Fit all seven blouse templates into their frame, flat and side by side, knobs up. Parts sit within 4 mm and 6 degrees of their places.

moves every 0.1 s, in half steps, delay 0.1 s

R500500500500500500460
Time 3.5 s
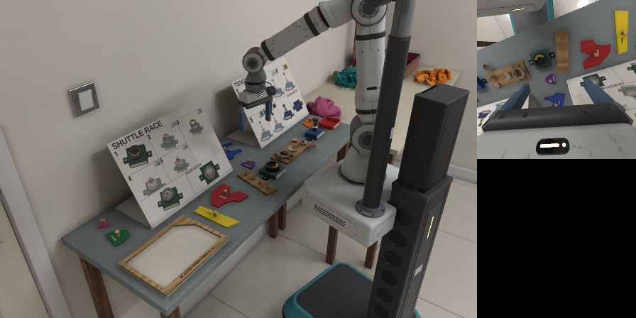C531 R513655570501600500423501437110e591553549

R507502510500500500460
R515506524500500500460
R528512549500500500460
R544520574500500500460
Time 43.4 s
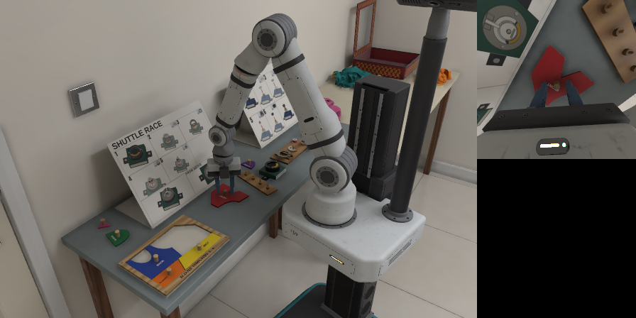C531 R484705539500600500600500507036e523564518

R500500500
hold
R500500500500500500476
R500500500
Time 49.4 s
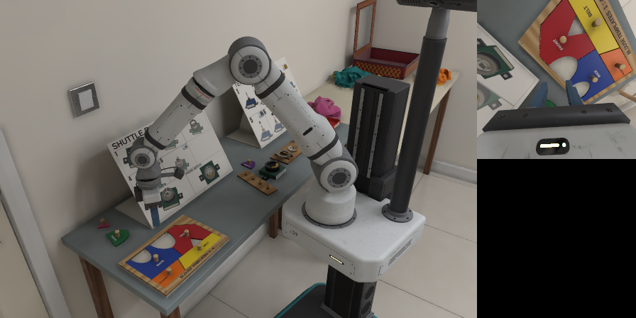C531 R431689486501600501530501405036e505572491

R383506502498468501500
R392508509499472503500
R411510516499478503500
R445518518501486502500
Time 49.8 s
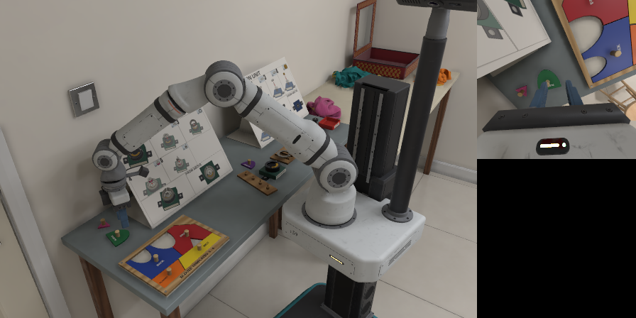C531 R407690487501600500551500414036e489586491

R475528518501492502500
R496524511
R500514504
R500506500500498500500
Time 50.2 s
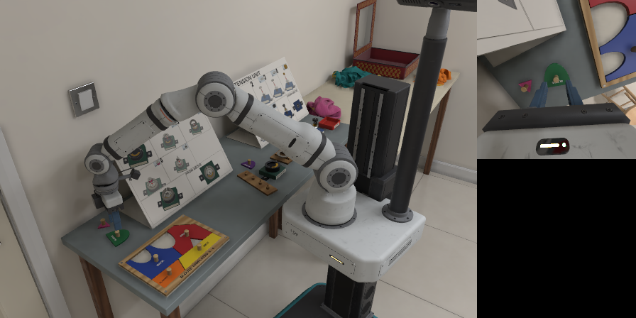C531 R402695490500600500555500417036e483594492

hold
hold
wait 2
R500510500
R498522501
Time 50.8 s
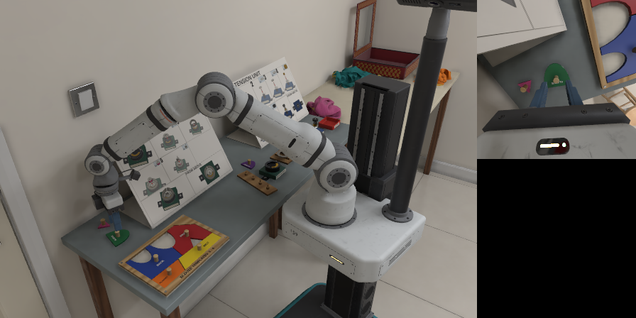C531 R401696490500600500556500417036e483594492

R498534501
R500536500500500500492
R500528500
R500516500
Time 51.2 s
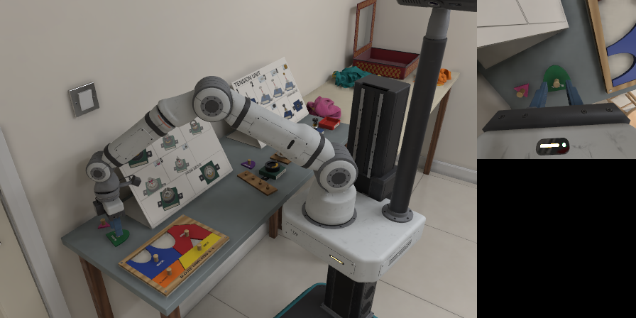C531 R401702490500600500556500417036e481597492

hold
hold
R500498500500500500479
R500500500
